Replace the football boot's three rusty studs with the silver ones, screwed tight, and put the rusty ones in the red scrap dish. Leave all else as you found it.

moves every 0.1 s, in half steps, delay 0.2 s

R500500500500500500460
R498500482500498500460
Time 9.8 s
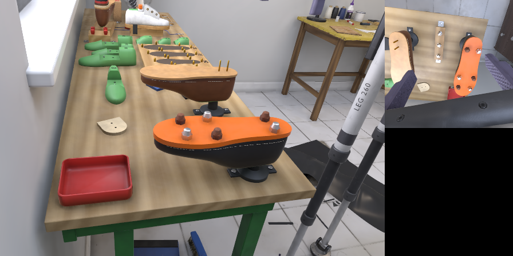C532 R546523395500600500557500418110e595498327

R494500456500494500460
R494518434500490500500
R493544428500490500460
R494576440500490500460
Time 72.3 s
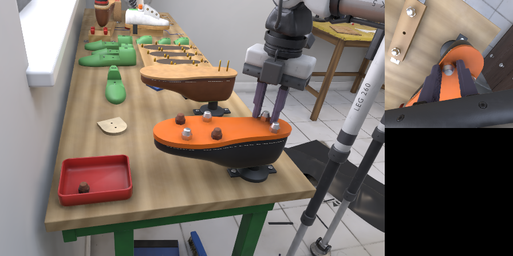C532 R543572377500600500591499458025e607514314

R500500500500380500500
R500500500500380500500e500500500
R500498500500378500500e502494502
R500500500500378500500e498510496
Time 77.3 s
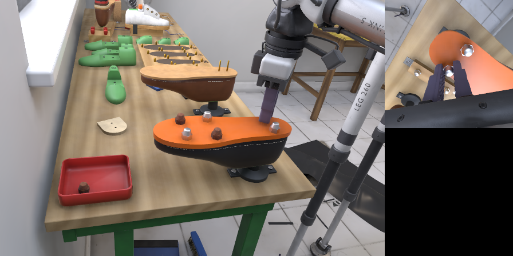C532 R543572377501600500454500411015e602530312

R498500500
R498500500500492500500
R500500500500454500500
R500500500500410500500
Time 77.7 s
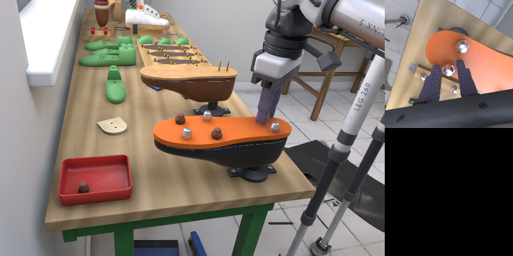C532 R543572377500600500443500418025e602532312

R500500498500384500500
R500500500500380500500
R500500500500380500500e517450506
R500500500500380500500
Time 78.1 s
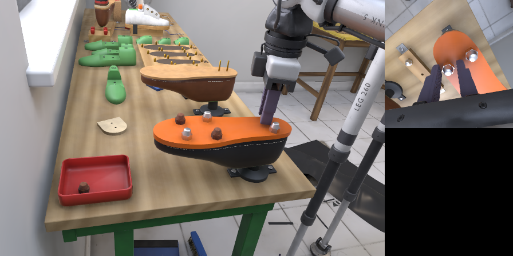C532 R543572377500600500500500400025e603527312

R500500500500378500500
R500500500500378500500
R500500500500378500500e509478505
R500498500500380500500e506488503
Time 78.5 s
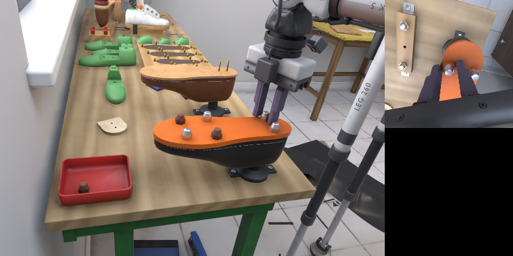C532 R543572377500600500574500433025e606517313

R500500500500380500500e500506498
R500500500500378500500e502496500
R500500500500378500500e499508496
R500500500500378500500e502496502
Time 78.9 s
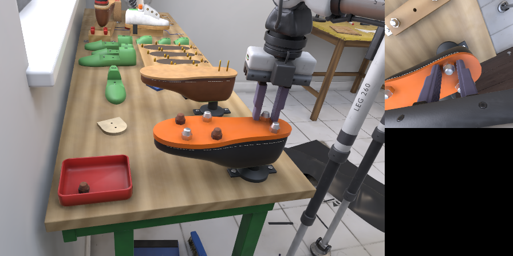C532 R543572377500600500600500509025e607514314

R500500500500380500500e500508498
R500500500500380500500e502494502
R500500500500380500500e500498500
R500500500498378500500e502492502
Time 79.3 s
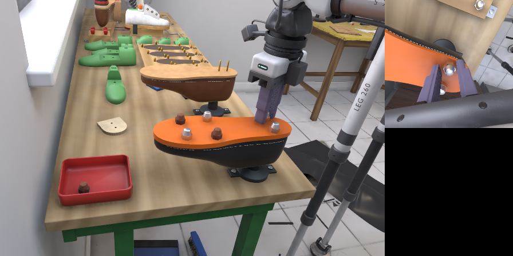C532 R543572377500600500560500580025e607514314

R500500500498378500500e500502498
R500500500500378500500e502498500
R500500500500380500500e500502498
R500500500500380500500e502498500
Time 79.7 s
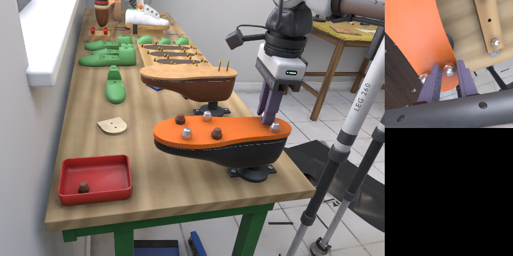C532 R543572377500600500481500598025e608514315

R500500500500378500500e500502500
R500500500500382500500e502500500
R500500500500404500500
R500500500500432500482e500498500
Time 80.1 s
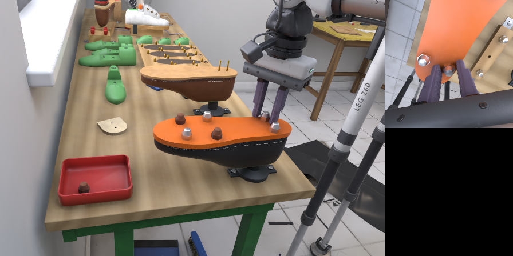C532 R543572377500600500414500552025e608513314

R500500500500460500500
R500500500500478500500
R500500500500490500500
R500500500500496500500
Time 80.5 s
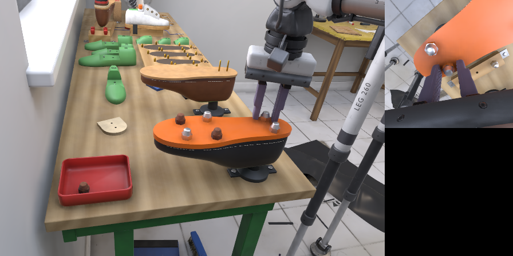C532 R543572377500600500401500512024e608513314

hold
hold
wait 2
R500500500500544500500e495524493
R500500500500586500500
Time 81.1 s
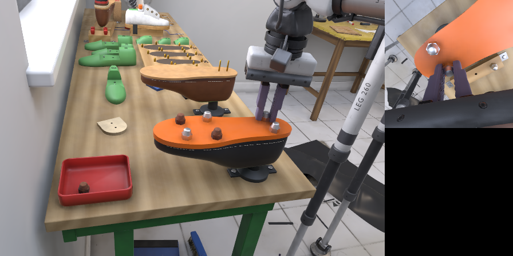C532 R543572377500600500400500508015e608512315

R500500500500610500500
R500500502500612500500
R500500502500614500500e487548490
R502500500500614500500
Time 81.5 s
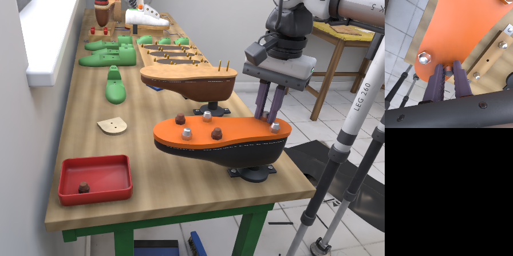C532 R542572377500600500420500560015e606518313

R502500500500612500500
R502500500500612500500e496508501
R502500500500612500500
R502500500500614500500e498506500
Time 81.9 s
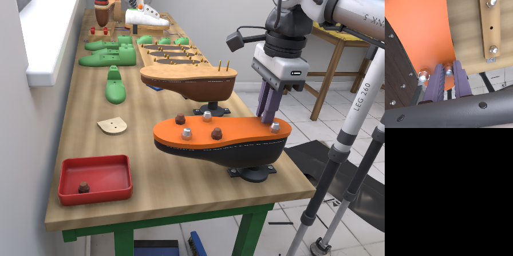C532 R542572377500600500485500599015e604527312

R502500498500614500500e504496499
R502500498500612500500
R502500498498612500500e502496500
R502500498498612500500e500498500
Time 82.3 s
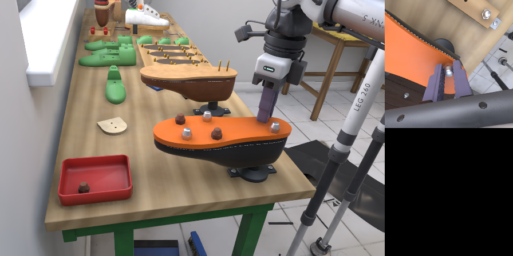C532 R542572377500600500559500581015e603528312

R501500496500614500500
R501500496500614500500e504496499
R499500496500612500500
R499500496498612500500e500498500
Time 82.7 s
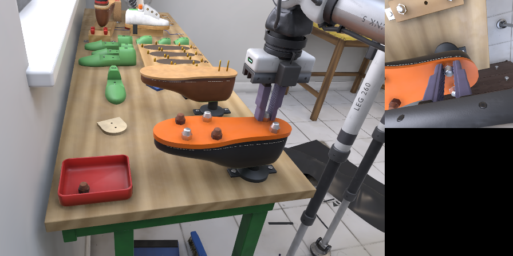C532 R543572377500600501599500516015e603529312

R499500496498612500500e500492502
R499500496500612502500
R498500496500612502500e506486501
R498500496500610500500
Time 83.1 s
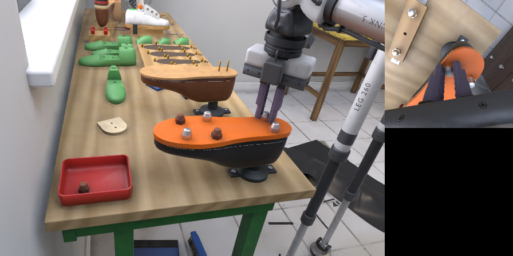C532 R543572377501600500582500442015e603528312

R498500496498596502500e500502500
R498500496500578502500
R498500498500546502500
R498500498498522500500
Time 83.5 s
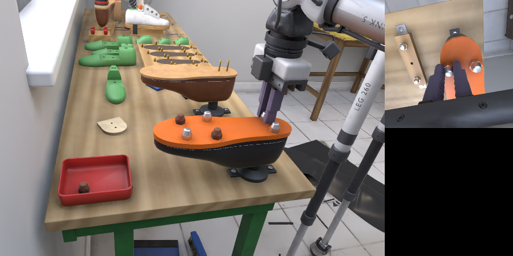C532 R543572377500600500525500403016e603529312

hold
hold
R500500498500502500510
R500500498500502500509
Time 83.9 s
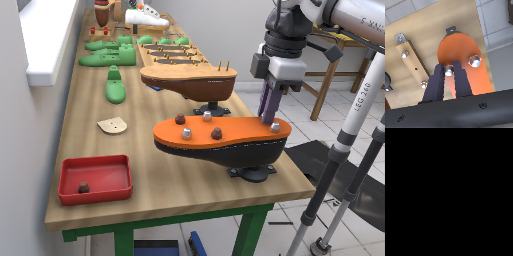C532 R543572377500600500512500401016e602530312

hold
hold
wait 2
R500496500
R500478500e506470503
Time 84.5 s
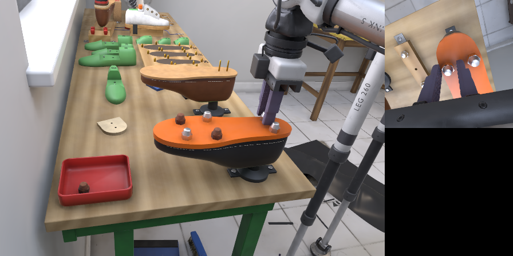C532 R543572377500600500511500401025e603530312

R496460499500502500500e509444509
R478450483500510500500e503452510
R454456468500520500500e489476509
R436472454500526500500
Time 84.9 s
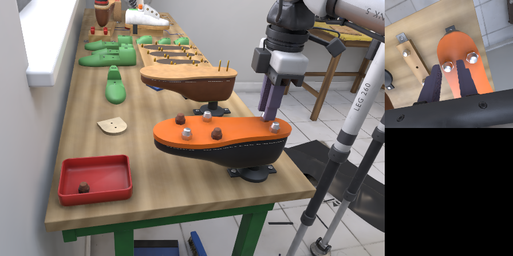C532 R542568376500600500511500401025e604525312

R427486447500528500500
R424496443500528500500
R426500445498528500500
R438502454498528502500
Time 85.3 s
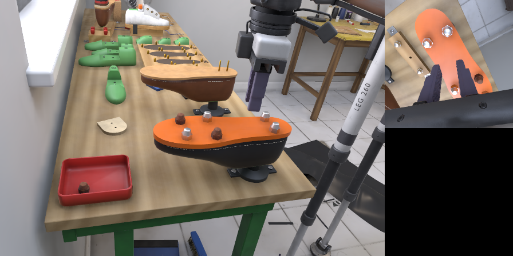C532 R531561369500600500495500400025e600523314

R451500464498526502500
R471500479500516502500
R489500491
hold
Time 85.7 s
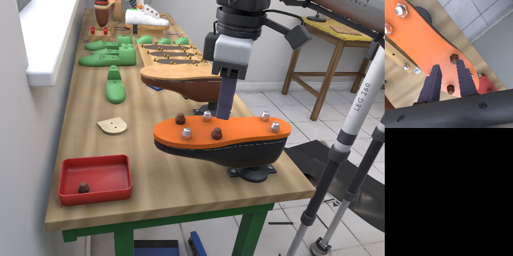C532 R519561359500600500476500403025e594525316

hold
R502510500
R504522498500498500500
R506540497
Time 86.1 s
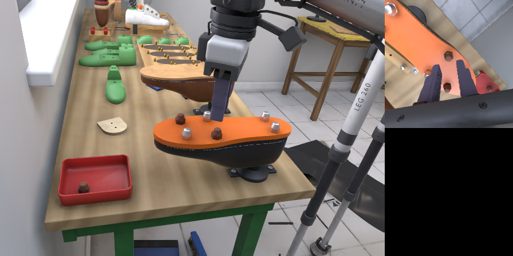C532 R517561358500600500473500404025e594525316

R504550498
R500544500
R500530500
hold
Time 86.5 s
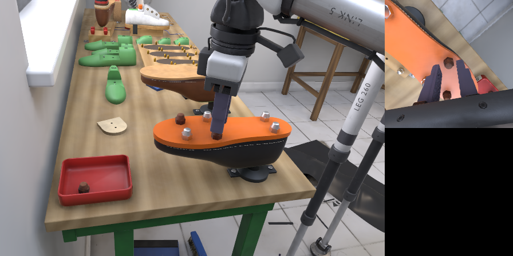C532 R518568358500600500474500403025e595529315

R500504500
hold
R500500500500500500483
hold
hold
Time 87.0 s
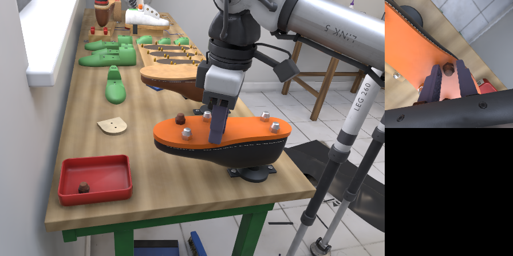C532 R518572358500600500474500403025e595531314

hold
hold
hold
hold
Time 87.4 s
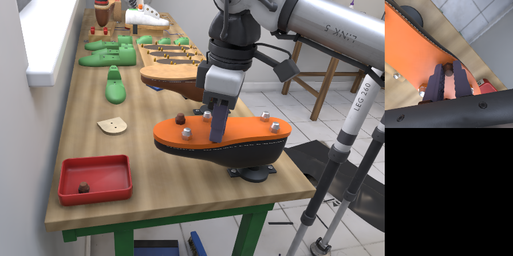C532 R518572358500600500474500403015e595531314

hold
R500500500498454500500
R500500500498408500500
R500500498500380500500
R500500498500378500500
R500500498500378500500
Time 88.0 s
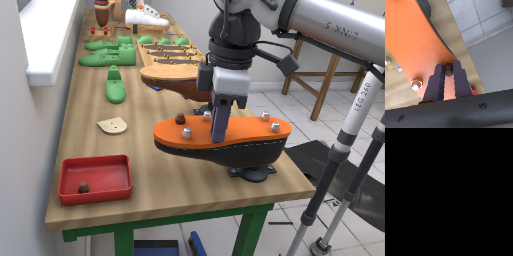C532 R518572358500600500513500401015e595529314

R500500498500378500500
R500500498500378500500
R500500498500378500500
R500500498500378500500
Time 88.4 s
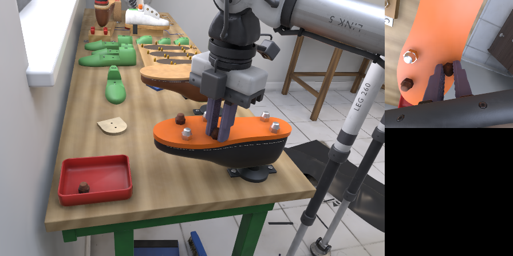C532 R518572358500600500582500443015e596525315

R500500498500378500500
R500500498500378500500
R499500496500380500500
R499500496500380500500
